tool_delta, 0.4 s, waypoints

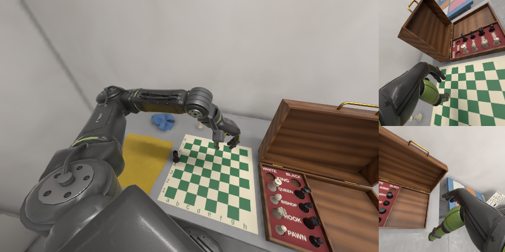R 550 187 -10, 0 100 0, 60 0 80, 96, tips 15 -12 123, 21 106 124, 4 106 125, -13 107 122, -28 104 102. L 130 378 295, 0 100 1, -97 0 -22, 35, tips 15 -22 125, 24 -72 126, 6 -72 125, -10 -40 66, -21 -40 59. Base. Head 37 43. Camera 537, 0 68 73, 100 0 0

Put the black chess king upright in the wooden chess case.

R501500500500500500500 L439633518500500506499t500500500i500500499m500501499r500500500l500500500 B500500500
